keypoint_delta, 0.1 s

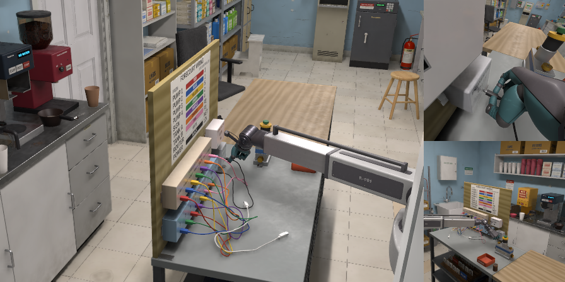R 101 973 2019, -44 90 7, 28 6 96, 0, tips 19 37 104, 20 58 104, 7 33 70, -8 29 64, -17 31 56. Base. Camera 1028, 1 40 92, 100 -2 0

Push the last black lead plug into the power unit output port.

R497500500499500501499500501t500507494i500492496m500500500r499501499l500500501
